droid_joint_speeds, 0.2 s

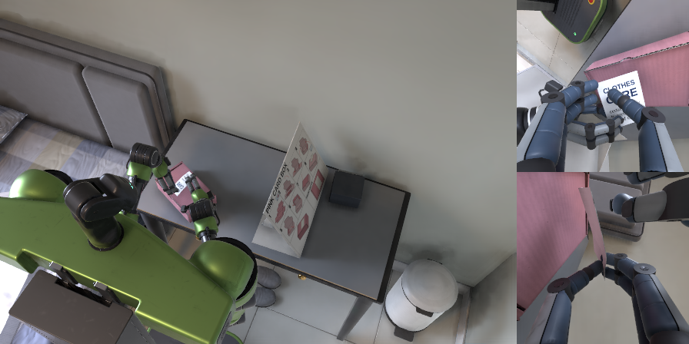R joints -38 4 91 -9 -53 -14, 561 165 151, 69 70 -18, -10 34 93, 0, tips 0 -6 144, 12 6 146, -12 5 145. L joints 6 3 114 0 -91 -143, 494 211 163, -9 -40 -91, 78 54 -31, 14, tips 0 16 145, 12 -15 147, -12 -15 147. Torso joints 647. Base. Camera -214 -413 1633, 51 20 -84, 38 -92 1

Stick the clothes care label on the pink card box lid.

[0.01, -0.01, -0.10, -0.01, 0.11, 0.01, 1.00, 0.000, 0.000, 0.000, 0.000, 0.000, 0.000, 0.000, 0.000, 0.000, -0.01, -0.02, -0.05, -0.01, 0.07, 0.01, 0.89, 0.000, 0.000, 0.000, 0.000, 0.000, 0.000, 0.000, 0.000, 0.000, 0.000, 0.000, 0.000, 0.00]
